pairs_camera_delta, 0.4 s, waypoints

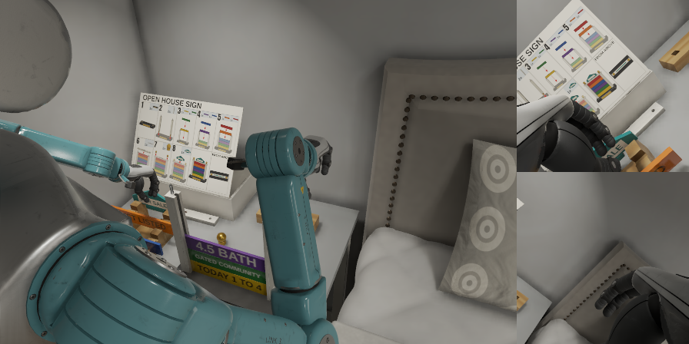R 105 16 745, 22 63 75, 47 -74 48, 49, tips 15 15 124, 24 78 125, 7 78 126. L -329 72 1185, 9 79 61, -43 58 -69, 12, tips 15 -33 124, 23 -61 125, 7 -60 125. Base. Camera 1613, -6 -83 -55

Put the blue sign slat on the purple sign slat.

R: position x=+0 y=+0 z=+0 rotation rx=+0.0 ry=+0.1 rz=+0.0 grip=+1 index index_x=+0 index_y=+0 index_z=+0 middle middle_x=+0 middle_y=+0 middle_z=+0 | L: position x=-81 y=+79 z=+19 rotation rx=-2.0 ry=-0.6 rz=+0.5 grip=+1 thumb thumb_x=+0 thumb_y=+0 thumb_z=+0 index index_x=+0 index_y=+0 index_z=+0 middle middle_x=+0 middle_y=+0 middle_z=+0 | base forward=+0 left=+0 turn_left=+0.0
